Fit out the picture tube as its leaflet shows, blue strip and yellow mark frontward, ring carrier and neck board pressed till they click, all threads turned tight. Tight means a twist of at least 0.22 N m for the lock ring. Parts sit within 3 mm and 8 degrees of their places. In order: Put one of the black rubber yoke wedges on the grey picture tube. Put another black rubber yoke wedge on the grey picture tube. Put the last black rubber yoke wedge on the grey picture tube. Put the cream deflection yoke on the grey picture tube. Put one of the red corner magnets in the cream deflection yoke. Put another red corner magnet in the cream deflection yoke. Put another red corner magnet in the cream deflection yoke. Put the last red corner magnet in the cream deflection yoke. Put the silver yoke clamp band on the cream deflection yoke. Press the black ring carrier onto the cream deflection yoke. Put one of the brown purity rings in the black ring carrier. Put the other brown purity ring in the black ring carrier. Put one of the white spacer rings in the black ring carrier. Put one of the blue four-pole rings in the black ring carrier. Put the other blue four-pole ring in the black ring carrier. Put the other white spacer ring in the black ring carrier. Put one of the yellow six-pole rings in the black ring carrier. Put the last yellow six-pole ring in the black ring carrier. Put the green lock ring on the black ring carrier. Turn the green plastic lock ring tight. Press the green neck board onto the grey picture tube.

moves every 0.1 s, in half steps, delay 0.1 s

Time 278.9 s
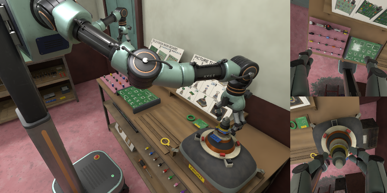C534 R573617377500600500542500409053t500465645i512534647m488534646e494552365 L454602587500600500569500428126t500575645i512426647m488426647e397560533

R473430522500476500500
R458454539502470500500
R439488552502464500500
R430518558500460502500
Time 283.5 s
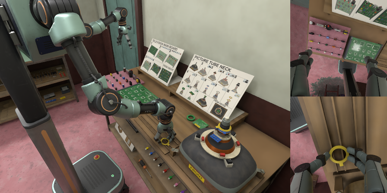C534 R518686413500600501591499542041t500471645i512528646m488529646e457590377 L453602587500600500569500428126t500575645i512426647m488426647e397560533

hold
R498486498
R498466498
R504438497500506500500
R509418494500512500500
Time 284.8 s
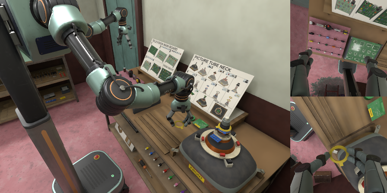C534 R535643404500600500600500508041t500470645i512528646m488529646e473570356 L454602587500600500569500428126t500575645i512426647m488426647e397560533

R552408468500528500500
R551410466500526500500
R551412462500526500500
R554412459500526500500
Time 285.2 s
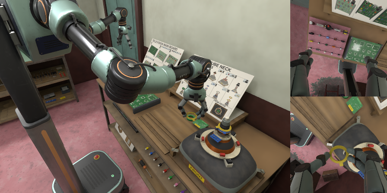C534 R547624397500600500599500488041t500470645i512528646m488529646e482554351 L454602587500600500569500428126t500575645i512426647m488426647e397560533

R556418455500526500500
R561426450500526498500
R568442441500528498500
R569466438500526498500
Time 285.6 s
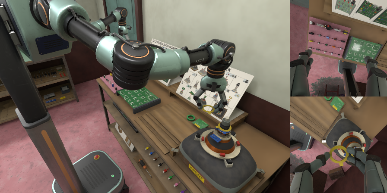C534 R560608387501600500595499469041t500470645i512528646m488529646e488543350 L454602587500600500569500428126t500575645i512426647m488426647e397560533

R560496446500522500500
R548520458498518500500
R523534478498510498500
R505534493498504498500
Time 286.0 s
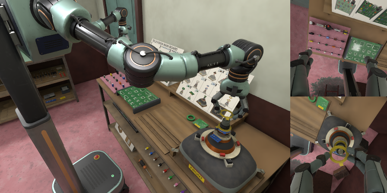C534 R573608377500600501589500454041t500470645i512528646m488529646e493549361 L454602587500600500569500428126t500575645i512426647m488426647e397560533

R495520497
R496506499
hold
hold
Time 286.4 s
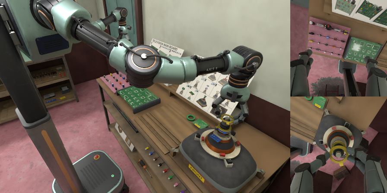C534 R573612376500600500589500454041t500470645i512528646m488529646e494551363 L453602587500600500569500428126t500575645i512426647m488426647e397560533

R496510503
R496524503
R496528501
R496522499
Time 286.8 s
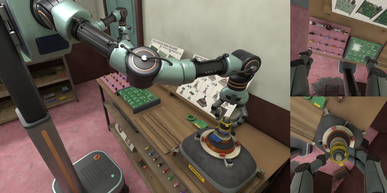C534 R573616377500600500589500454041t500470645i512528646m488529646e494552365 L454602587500600500569500428126t500575645i512426647m488426647e397560533

R496522501
R496522501
R496518501
R496514501
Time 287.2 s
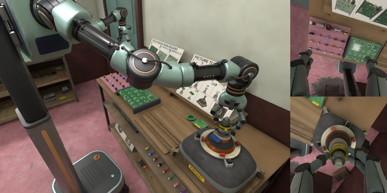C534 R573621377501600500589500454041t500470645i512527646m488529646e494554367 L454602587500600500569500428126t500575645i512426647m488426647e397560533

R496506499
hold
R496502499
hold
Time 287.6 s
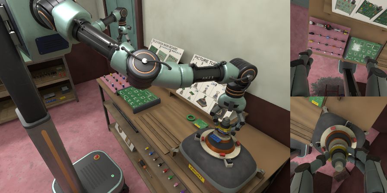C534 R573623377501600500589499454041t500470645i512527646m488529646e494555368 L453602587500600500569500428126t500575645i512426647m488426647e397560533

R496498499
hold
hold
hold
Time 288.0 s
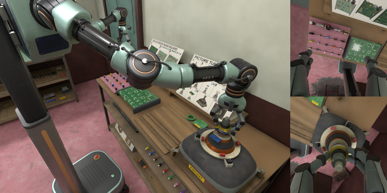C534 R573622377501600500589499454041t500470645i512527646m488529646e494555368 L454602587500600500569500428126t500575645i512426647m488426647e397560533

R496498499t500516496i500488497m500487497
Rt500507499i500495499m500494499
Rt500499500i500501500m500501500
Rt500498500i500502500m500502500
Rt500497500i500503500m500503500
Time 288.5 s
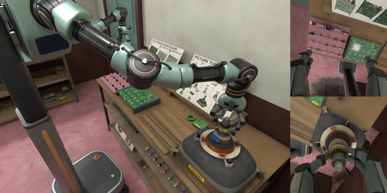C534 R573622377501600500589499454043t500469645i512528646m488530646e494555368 L454602587500600500569500428126t500575645i512426647m488426647e397560533

Rt500497500i500504500m500504500
hold
R496496501i500503500m500502500
Rt500499500
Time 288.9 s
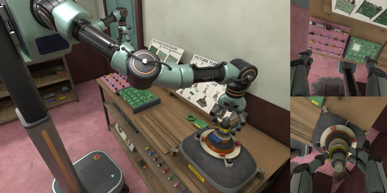C534 R573623377501600500589500454051t500465645i512532646m488534646e493555368 L454602587500600500569500428126t500575645i512426647m488426647e397560533

Ri500502500
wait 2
R496476501
R496454501t500497500i500503500m500503500
R494442501500494500500
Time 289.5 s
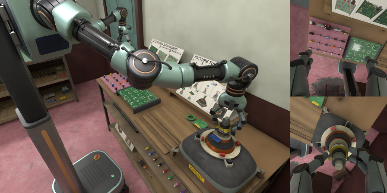C534 R573620377501600500589499454052t500465645i512534646m488534646e493555367 L454602587500600500569500428126t500575645i512426647m488426647e397560533

R493446509500484500500
R491458536500462500500
R488474563500444500500
R481492586500428500500
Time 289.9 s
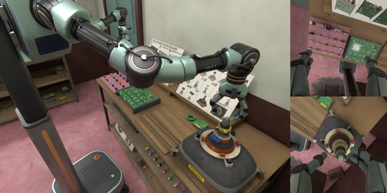C534 R572611382501600500596499472057t500462645i512537646m488536646e494552364 L453602587500600500569500428126t500575645i512426647m488426647e397560533

R473508597500416500500
R467524598500412500500
R462532595500410500500
R460538591500412500500
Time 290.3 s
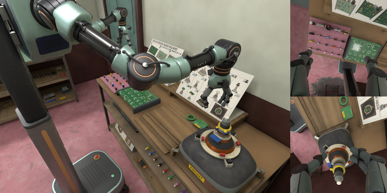C534 R567614402501600500595499531057t500462645i512537646m488537646e493559371 L454602587500600500569500428126t500575645i512426647m488426647e397560533

R458542590500410500500
R457544586500412500500
R453546586500410500500
R453546586500410500500
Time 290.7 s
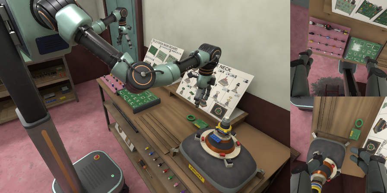C534 R559623420500600500557500582057t500462645i512537646m488537646e489569381 L454602587500600500569500428126t500575645i512426647m488426647e397560533

R451546587500410500500
R453544586500410500500
R457538584500416500500
R465528570500434498500
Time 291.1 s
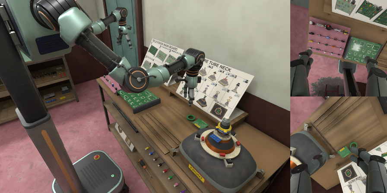C534 R550633438500600500496500600057t500462645i512537646m488537646e483577393 L454602587500600500569500428126t500575645i512426647m488426647e397560533

R474518551500458498500
R486508525500480500500
hold
R498498498
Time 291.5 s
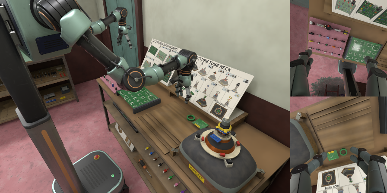C534 R545637448500600500469500595057t500462645i512537646m488537646e479581402 L453602587500600500569500428126t500575645i512426647m488426647e397560533

hold
hold
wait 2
R500498498
hold
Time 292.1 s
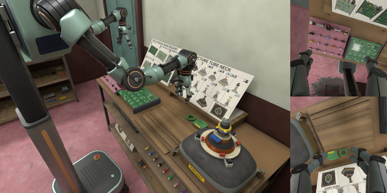C534 R545637448500600500469500595057t500462645i512537646m488537646e480581402 L454602587500600500569500428126t500575645i512426647m488426647e397560533

hold
hold
B502496500
B507486500
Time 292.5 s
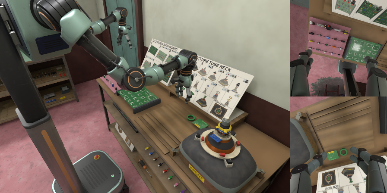C534 R546637447500600500469500595057t500462645i512537646m488537646e480581402 L454602587500600500569500428126t500575645i512426647m488426647e397560533

B513471499
B519459498
B523451498
B523451498
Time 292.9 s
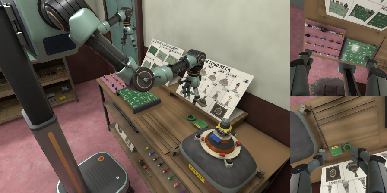C534 R558636442500600500470500595057t500462645i512537646m488537646e490581398 L466602582500600500569500428126t500575645i512426647m488426647e408559529

B519457499
B513471499
B507485500
hold
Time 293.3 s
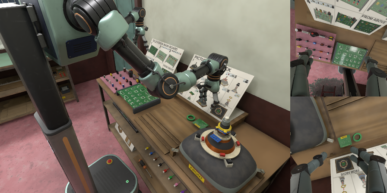C534 R577638434499600500470499595057t500462645i512537646m488537646e508581390 L486602574499600500569501427126t500575645i512426647m488426647e426560521

hold
hold
hold
hold
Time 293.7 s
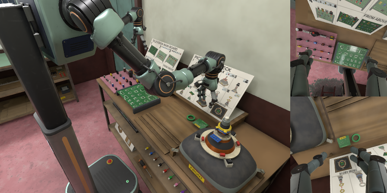C534 R575637435500600500470500595057t500462645i512537646m488537646e509581390 L483602575500600500569500428126t500575645i512426647m488426647e427560521

hold
hold
hold
hold
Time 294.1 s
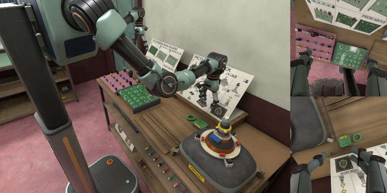C534 R576637435500600500470500595057t500462645i512537646m488537646e509581390 L485602575500600500569500427126t500575645i512426647m488426647e427560521

hold
R498500498 L498500498
R500512500e503510506 L500510498e502508502
R498526500e503528506 L498526498e502524502
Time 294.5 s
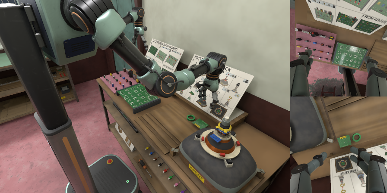C534 R575637435500600500470500595057t500462645i512537646m488537646e509581390 L484602575500600500569500428126t500575645i512426647m488426647e427560521

R496540501e501540506 L496542499e502538502
R496552501e501544506 L496552501e502542502
R498550498e501542506 L498550500e502540502
R498544498e501542504 L498544498e502540502
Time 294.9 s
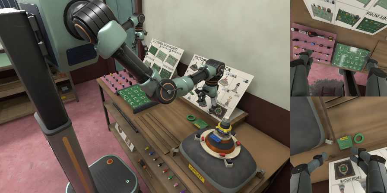C534 R575647435500600500470500595057t500462645i512537646m488537646e509588391 L484612575500600500569500428126t500575645i512426647m488426647e427567521

R498538498e503542504 L497538496e502538502
R498540498e503540506 L497540496e502538502
R498538498e503540506 L498540498e502536502
R498530500e503540504 L496532501e503536504
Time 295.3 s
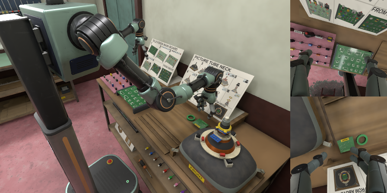C534 R575656435500600500470500595057t500462645i512537646m488537646e509597391 L484621575500600500569500428126t500575645i512426647m488426647e427577521

R498514500e505528503 L496514501e503522504
hold
L498496498
hold
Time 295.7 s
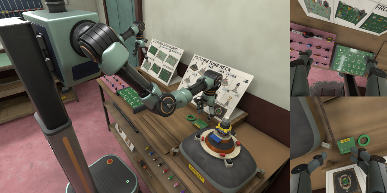C534 R576659435500600500470500595057t500462645i512537646m488537646e509603390 L484624575500600500569500428126t500575645i512426647m488426647e427582521

hold
R491508520500482500500
R482518541500460500500
R472530565500438500500
